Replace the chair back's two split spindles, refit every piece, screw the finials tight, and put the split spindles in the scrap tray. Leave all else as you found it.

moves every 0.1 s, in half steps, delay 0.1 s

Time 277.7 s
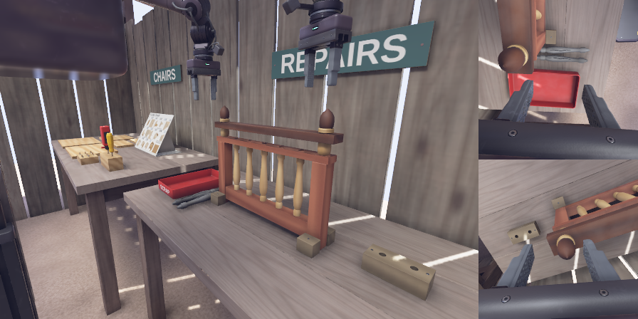C514 R545490391500600500456500590060e532409319 L467499470501600501425501434060e395406469

R488498491 L474578501507446486500
L489596513509446480500
L493604516509446478500e482576527
L495602514507448476500e485588525
L495600514507448476500e481594521
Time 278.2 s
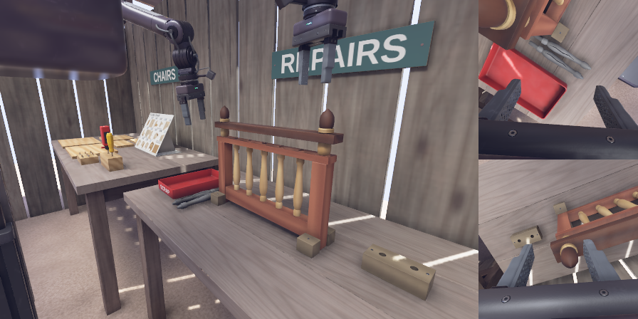C514 R542489389500600500456500590060e531409316 L460521470512599511468514406090e386420476

L495602516505448474500
L497604518504450472500
L499602518502450470500
R500500498 L499602516500450470500
L499602516498452468500e484582493
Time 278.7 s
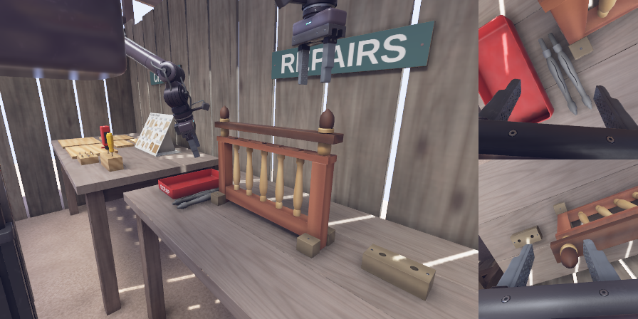C514 R542489388500600500456500590060e531408316 L460549475527593524520519404090e381442479

L497602514496454470500
L495602512492456473500
L502596506491464479500
L502586502491474485500
L502562498494488492500
